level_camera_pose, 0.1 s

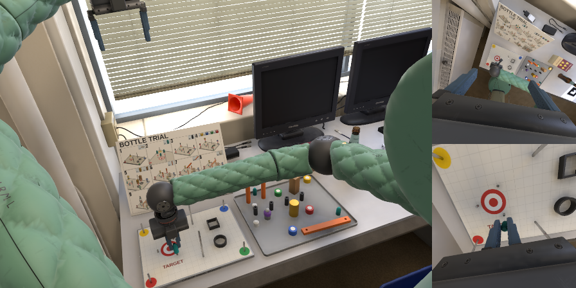R -211 781 640, 0 100 0, 94 0 33, 14. L -256 171 804, 0 100 0, 89 0 46, 110. Base. Camera 1585, -5 54 84, 100 10 0
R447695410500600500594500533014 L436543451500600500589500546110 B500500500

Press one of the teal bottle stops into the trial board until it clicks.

R447697410500600500594500533006
